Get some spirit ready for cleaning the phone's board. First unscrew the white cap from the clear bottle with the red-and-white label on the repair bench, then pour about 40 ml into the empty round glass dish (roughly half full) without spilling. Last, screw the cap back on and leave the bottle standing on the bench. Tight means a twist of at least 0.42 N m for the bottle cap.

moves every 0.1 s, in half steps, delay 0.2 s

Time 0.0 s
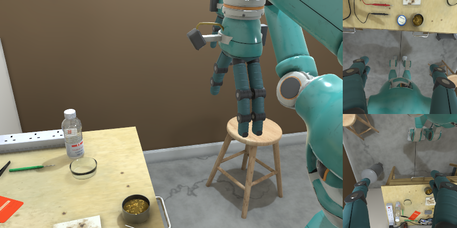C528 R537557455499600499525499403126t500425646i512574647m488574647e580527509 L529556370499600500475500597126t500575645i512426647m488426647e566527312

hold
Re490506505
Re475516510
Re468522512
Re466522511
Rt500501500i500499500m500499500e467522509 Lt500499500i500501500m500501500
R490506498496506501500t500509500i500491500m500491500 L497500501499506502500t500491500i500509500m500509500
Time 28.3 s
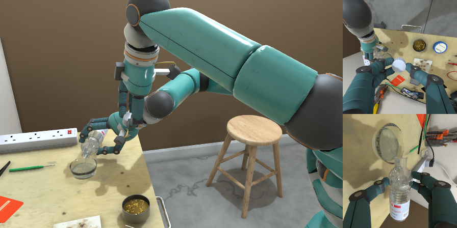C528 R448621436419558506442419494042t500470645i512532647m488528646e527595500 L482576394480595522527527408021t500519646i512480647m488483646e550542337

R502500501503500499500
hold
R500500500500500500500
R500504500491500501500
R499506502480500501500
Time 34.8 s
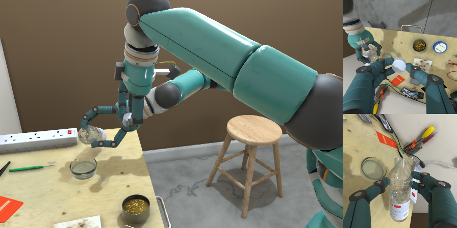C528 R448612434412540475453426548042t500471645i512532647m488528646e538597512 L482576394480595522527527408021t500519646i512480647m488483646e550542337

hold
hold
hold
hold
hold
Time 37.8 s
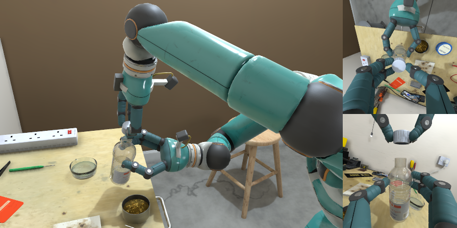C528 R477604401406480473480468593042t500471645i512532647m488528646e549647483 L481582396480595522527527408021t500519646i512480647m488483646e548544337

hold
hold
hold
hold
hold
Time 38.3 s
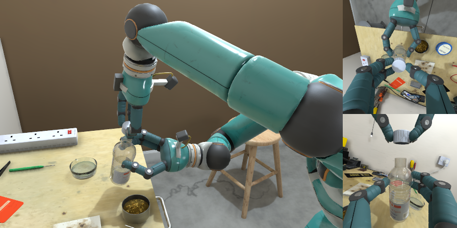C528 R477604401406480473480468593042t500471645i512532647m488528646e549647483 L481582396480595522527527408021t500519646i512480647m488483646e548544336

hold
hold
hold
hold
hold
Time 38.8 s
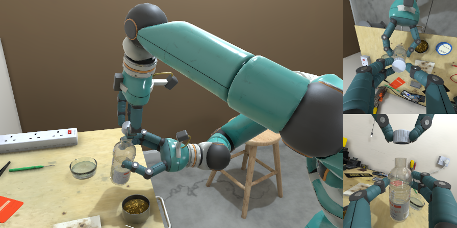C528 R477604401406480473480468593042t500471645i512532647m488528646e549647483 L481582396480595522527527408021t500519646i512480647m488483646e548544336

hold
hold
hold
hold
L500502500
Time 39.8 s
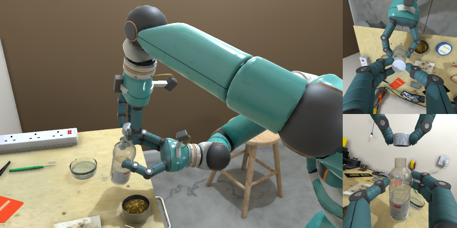C528 R477604401406480473480468593042t500471645i512532647m488528646e549647483 L481583396480596521527526408021t500519646i512480647m488483646e548545337

L499510504
L499510504
L497512503
L497512501
L497510501
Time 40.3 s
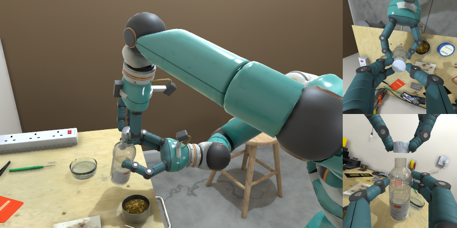C528 R477604401406480473480468593042t500471645i512532647m488528646e549647483 L480586397480596522528526408021t500519646i512480647m488483646e547546337

L499510502
L499510504
L497510503
L497510501
L499508502
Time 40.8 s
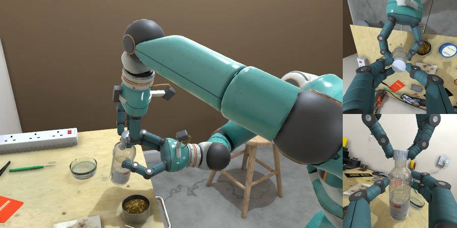C528 R477604401406480473480468593042t500471645i512532647m488528646e549647483 L479589398480596522528526408021t500519646i512480647m488483646e547547337

L499506502
L499506502
L499506502
L499506502
hold
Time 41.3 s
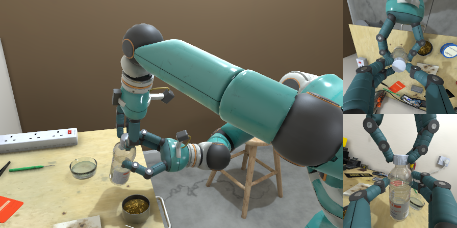C528 R477605401406480473480468593042t500471645i512532647m488528646e549647483 L479591398480596522528527408021t500519646i512480647m488483646e546548337

L500504500t500486494i500514495
Lt500484494i500515495m500508498
Lt500483493i500516494m500509497
hold
hold
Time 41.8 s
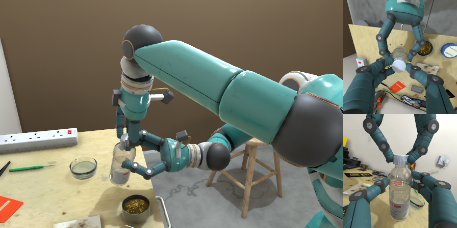C528 R477605401406480473480468593042t500471645i512532647m488528646e549647483 L479591398480596522527527408020t500519646i512480647m488483646e546549337

hold
hold
hold
hold
hold
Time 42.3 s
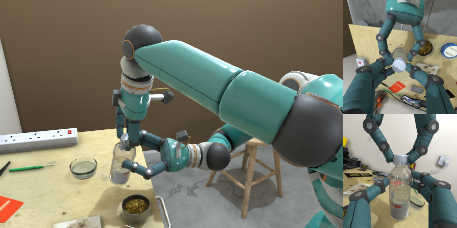C528 R477605401406480473480468593042t500471645i512532647m488528646e549647483 L479591398480596522527527408020t500519646i512480647m488483646e546549337

hold
L499504502493530506500
L499504502486564514500
L499504504482590521500
L499504504479604522500
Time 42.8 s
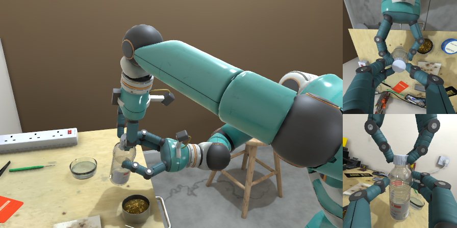C528 R477605401406480473480468593042t500471645i512532647m488528646e549647483 L479591398480596522506523403020t500519646i512480647m488483646e546549337

L499504504477608523500
L499504504477610523500
L501506503478610524500
Re495494502 L501506503478610524500
L501504503478610526500
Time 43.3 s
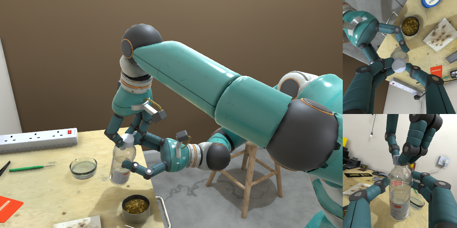C528 R477605401406480473480468593042t500471645i512532647m488528646e549647483 L479591399481596521426500432020t500519646i512480647m488483646e545551338

L501504504478610526500
L501506503477610523500
L502506501477610523500
L502506501478610524500
L504506501478610524500
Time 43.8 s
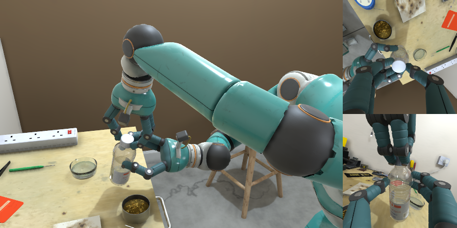C528 R477605401406480473480468593042t500471645i512532647m488528646e549646483 L479591399480596521411473536020t500519645i512480647m488483646e544553338

L502506501478610524500
L502506501478610524500
L503506499477610523500
L503506499477610523500
L501506498478610524500
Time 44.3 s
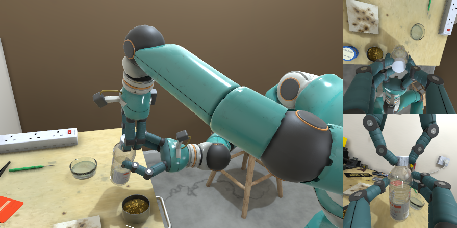C528 R477605401406480473480468593042t500471645i512532647m488528646e549646483 L480592399480596522480474594020t500519645i512480646m488483646e544555337

L501506498478608524500
L501506498482592521500
L500506500486572516500
L500506500493542508500
hold
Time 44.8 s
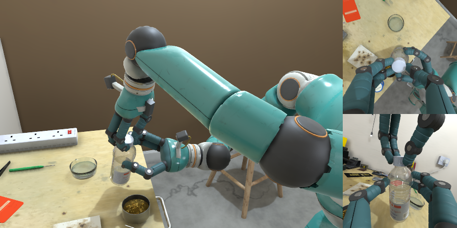C528 R477605401406480473480468593042t500471645i512532647m488528646e549646483 L480592399480596521570499571020t500519645i512480646m488483646e544557336

L500504500498504499500
hold
hold
hold
hold
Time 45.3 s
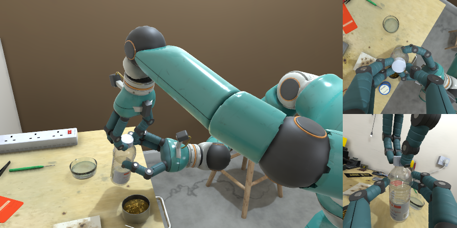C528 R477605401406480473480468593042t500471645i512532647m488528646e549646483 L480592399480596521575501566020t500519645i512480646m488483646e544557336

hold
hold
hold
Lt500486495i500513496m500507498
Lt500495498i500505498m500503499
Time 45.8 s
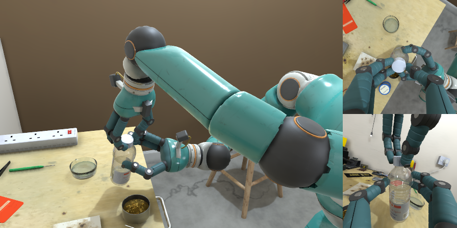C528 R477605401406480473480468593042t500471645i512532647m488528646e549646483 L480592399480596521575501566020t500519645i512480646m488483646e544557336

L499506502501498498500t500501500i500499500m500499500
L499504502503494499500t500502500i500498500m500498500
L499502502506476496500t500503500i500497500m500497500
L497500503508458490500t500504500i500496500m500496500
L496498505511450487500t500508500i500493500m500492500
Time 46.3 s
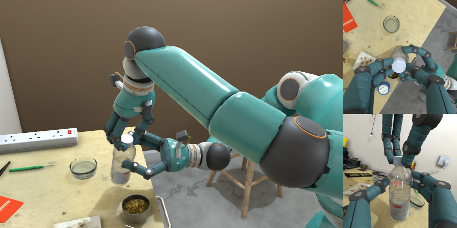C528 R477604401406480473480468593042t500471645i512532647m488528646e549646483 L480592399480596522572500569024t500521646i512478646m488481646e544557336

L496496505510452489500i500496500
L497496501507466494500t500504500i500498500
L500498500503484497500m500498501
L500500500501494498500
L500500500
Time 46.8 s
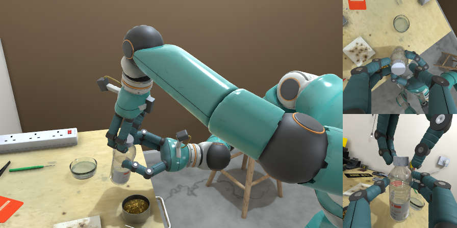C528 R477604401406480473480468593042t500471645i512532647m488528646e549646483 L479592400480596521541488590038t500528646i512472647m488473646e544556338

hold
hold
hold
hold
L500496500t500494500i500505500m500506500
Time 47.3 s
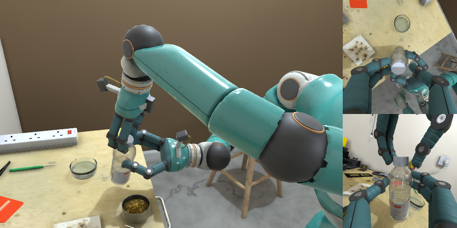C528 R477604401406480473480468593042t500471645i512532647m488528646e549646483 L479592400480596521540488591039t500528646i512472647m488473647e544556338

L501494498
L500494500i500505500m500506500
L500498500t500494500i500505500m500506500
Lt500495500i500505500m500501500
Lt500495500i500505500m500501499
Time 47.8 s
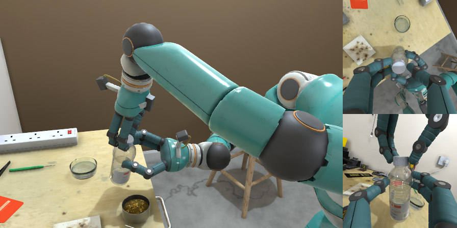C528 R477604401406480473480468593042t500471645i512532647m488528646e549646483 L479591399480596521540488591028t500523646i512477647m488478647e544556339

Lt500500499i500505500
Lt500492497i500505498m500509497
Lt500477490i500517494m500521493
Lt500466481i500525488m500529488
hold
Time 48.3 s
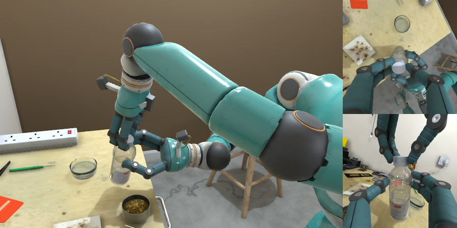C528 R477604401406480473480468593042t500471645i512532647m488528646e549646483 L479591399480596521540488591023t500519645i512481647m488479647e544556339

Lt500466480i500526488m500530487
Lt500465478i500528487m500533485
hold
hold
hold
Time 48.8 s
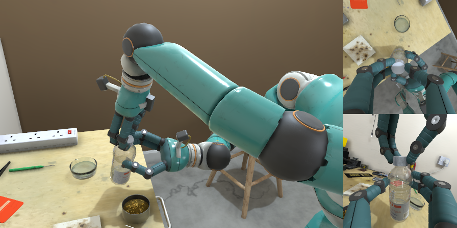C528 R477604401406480473480468592042t500471645i512532647m488528646e549646483 L479591400480596521540488591019t500517644i512482646m488479646e544556339

hold
hold
hold
hold
hold
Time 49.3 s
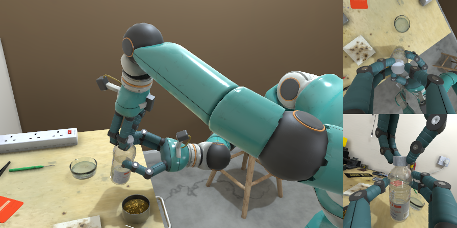C528 R477604401406480473480467592042t500471645i512532647m488528646e549646483 L479591400480596521540488591019t500517644i512482646m488479646e544556339

hold
hold
hold
hold
L502498501499514504500
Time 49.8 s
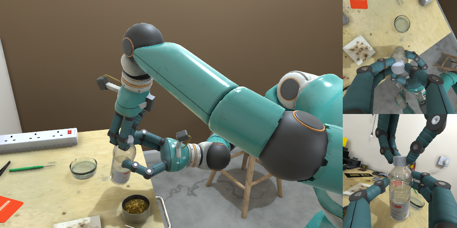C528 R477604401406480473480467592042t500471645i512532647m488528646e549646483 L479591400480596521540488591019t500517644i512482646m488479646e544556339

L502498501495528507500
L501500498493534506500
L502500501493534506500
L502500501493534508500
L503498499493534508500
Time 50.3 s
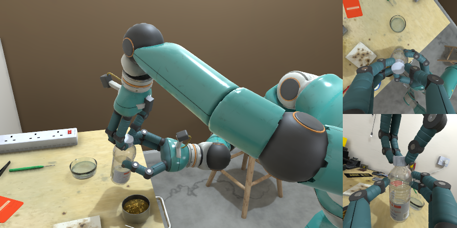C528 R477604401406480473481467593042t500471645i512532647m488528646e549646483 L479591399481596521557493582019t500517644i512482646m488480646e544556338

L503500499495536509500
L500500500495534507500
L500500500494526504500
L502498501496518505500
L502498501497516503500
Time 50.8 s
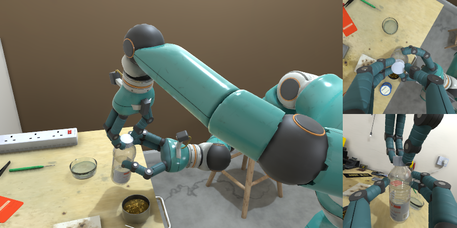C528 R477604401406480474482468593042t500470645i512532647m488528646e549647483 L479591399480596522578502563019t500517644i512482646m488480646e544556338

L501500498497516503500t500466480i500529486m500532485
R500500500500500500500 L500500500500500500500
hold
hold
hold
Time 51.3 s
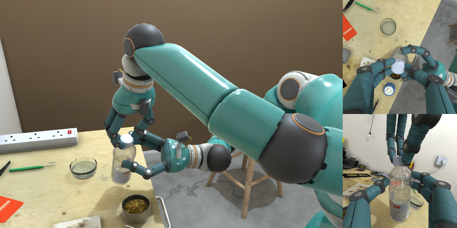C528 R477604401405479476484468593042t500470645i512531646m488528646e549647482 L479591399480596521581504559019t500517644i512482646m488480646e544556338

hold
hold
hold
hold
hold
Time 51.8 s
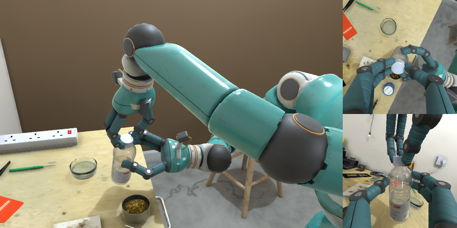C528 R477604401405479476483468593042t500470645i512531646m488528646e549647481 L479591399480596521581504559019t500517644i512482646m488480646e544556338

hold
hold
hold
hold
hold
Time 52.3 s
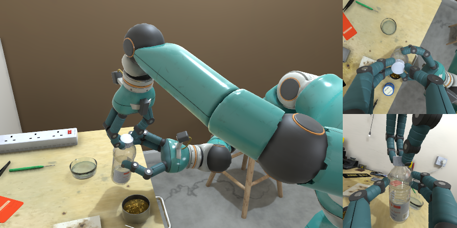C528 R477604401405479476483468593042t500470645i512531646m488528646e549647481 L479591399480596521581504559019t500517644i512482646m488480646e544556338

hold
hold
hold
hold
hold
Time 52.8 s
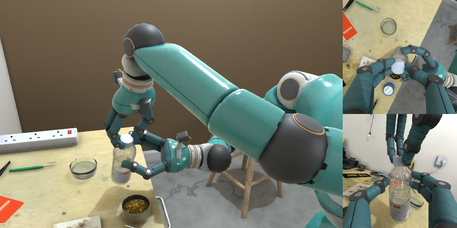C528 R477604401405479476483468593042t500470645i512531646m488528646e549647481 L479591399480596521581504559019t500517644i512482646m488480646e544556338

hold
hold
hold
hold
hold
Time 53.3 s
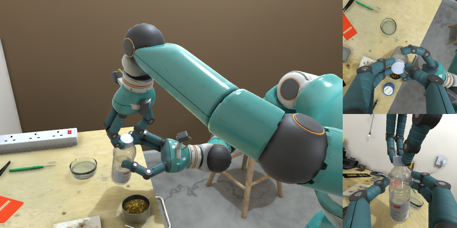C528 R477604401405479476483468593042t500470645i512531646m488528646e549647481 L479591399480596521581504559019t500517644i512482646m488480646e544556338

hold
hold
hold
hold
hold
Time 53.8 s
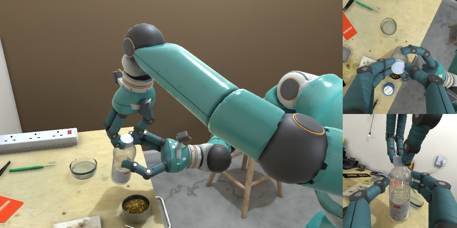C528 R477604401405479476483468593042t500470645i512531646m488528646e549647481 L479591399480596521581504559019t500517644i512482646m488480646e544556338

hold
hold
hold
hold
hold
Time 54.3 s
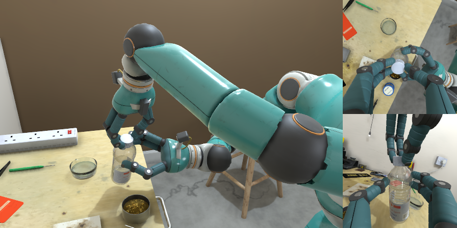C528 R477604401405479476483468593042t500470645i512531646m488528646e549647481 L479591399480596521581504559019t500517644i512482646m488480646e544556338

hold
Li500529485
hold
hold
hold
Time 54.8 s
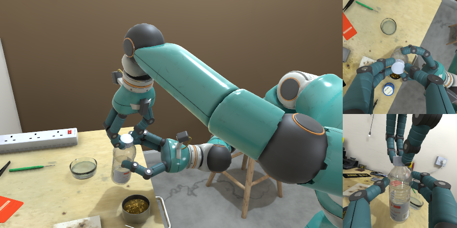C528 R477604401405479476483468593042t500470645i512531646m488528646e549647481 L479591399480596521581504559019t500517644i512482646m488480646e544556338

hold
hold
hold
hold
hold
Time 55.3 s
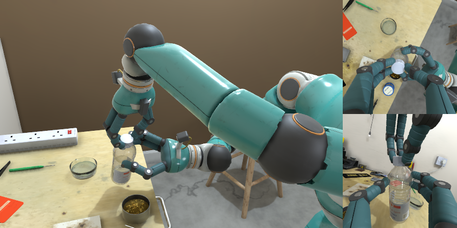C528 R477604401405479476483468593042t500470645i512531646m488528646e549647481 L479591399480596521581504559019t500517644i512482646m488480646e544556338

hold
hold
hold
hold
hold
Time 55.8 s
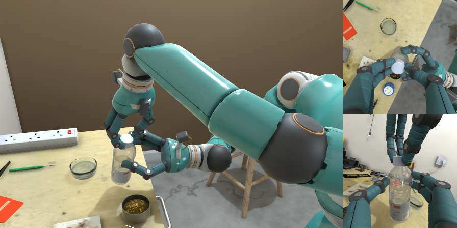C528 R477604401405479476483468593042t500470645i512531646m488528646e549647481 L479591399480596521581504559019t500517644i512482646m488480646e544556338

hold
hold
hold
Lt500468482i500528486m500531486
Lt500484493i500514495m500516495
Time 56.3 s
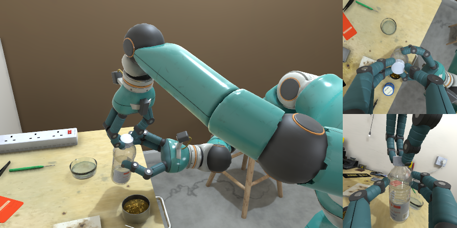C528 R477604401405479476483468593042t500470645i512531646m488528646e549647481 L479591399480596521581504559019t500517644i512482646m488480646e544556338

Lt500501500i500500501m500500501
Lt500502500i500499500m500498500
Lt500502500i500497500m500497500
Lt500502499i500497499m500496499
Lt500509500i500491500m500491500
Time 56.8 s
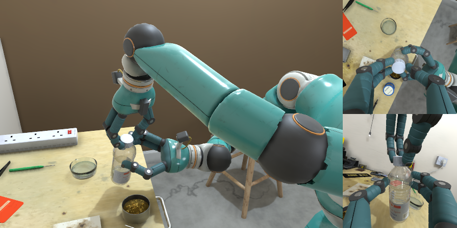C528 R477604401405480475483468593042t500470645i512531647m488528646e549647482 L479591399480596521581504559024t500520645i512480647m488478647e544556338

R500500500500498500500 Lt500520500i500483500m500482499
Lt500520501i500482500m500484500
Lt500514501i500487500m500489500
hold
Lm500499500
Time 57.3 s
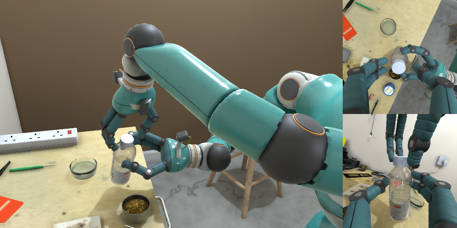C528 R477604401406480474481468593042t500471645i512532647m488528646e549647483 L479591399480596521581504558058t500538645i512464646m488462647e544556338

hold
hold
hold
R500498500 L503490499
L507478494
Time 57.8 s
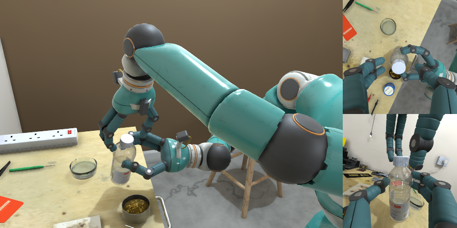C528 R477604401406480474481468593042t500471645i512532647m488528646e549647483 L479591399480596521581504558064t500541646i512460646m488460647e544556338

L516460487
L527448480
R499500508 L536444473
R495498519 L543450469
R491496535500502500500 L549458465
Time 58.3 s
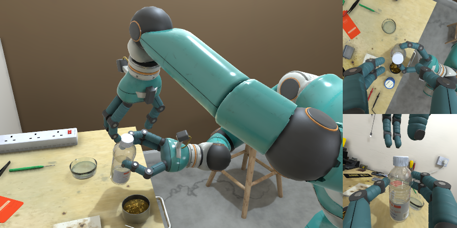C528 R477604401406480474481468593042t500470645i512532647m488528646e549647483 L484582396480596521581504558064t500541646i512460646m488460647e545553335

R487494546e508482543 L554466464
R480492561498502499500e509472557 L548476467
R473490573495502496500e513466564 L539484476
R465490579493504495500e513466562 L524492486
R459488579493504495500
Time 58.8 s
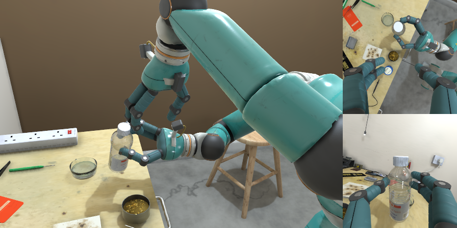C528 R473602415405480476482469594042t500471645i512532647m488528646e552641496 L497572387480596521581504558064t500541646i512460646m488460647e550547319

R450492573490506492500 L501500498
R445494569486508491500e501476526
R436496560484510490500e491480514
R428500550485510488500
R422508538483510488500e480510473
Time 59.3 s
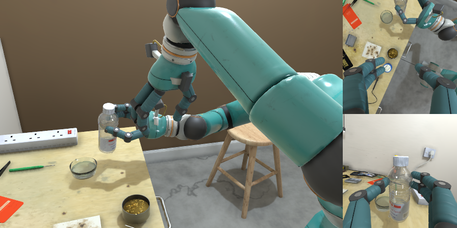C528 R461600433403484482485479597042t500471645i512532647m488528646e553635505 L498572386480596521581504558064t500541646i512460646m488460647e550547318

R420518526485510488500e476524455
R427526514488508491500e478520456 L500500500
R441532504493504495500
R460530498
R476524496
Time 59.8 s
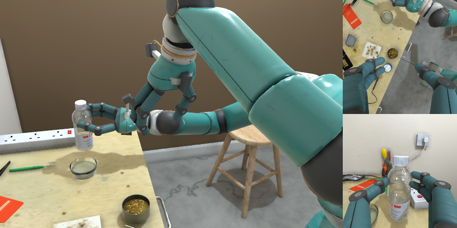C528 R441605441401492491492493599042t500471645i512532647m488528646e548636498 L498572386480596521581504558064t500541646i512460646m488460647e550547318

R488516498
R496510499
R498506499
R500502500
hold
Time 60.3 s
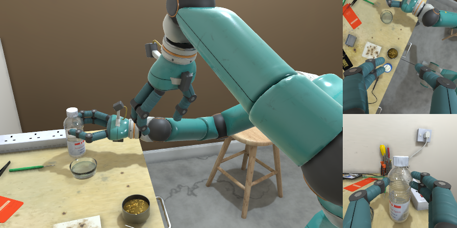C528 R436610440401492491492493599042t500471645i512532647m488528646e547639493 L498572386480596521581504558064t500541646i512460646m488460647e550547318

hold
hold
hold
hold
hold
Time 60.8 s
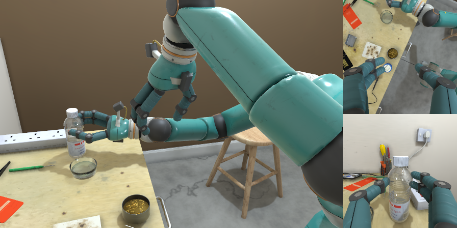C528 R436610440401492491492493599042t500471645i512532647m488528646e547639493 L498572386480596521581504558064t500541646i512460646m488460647e550547318

hold
hold
hold
hold
hold
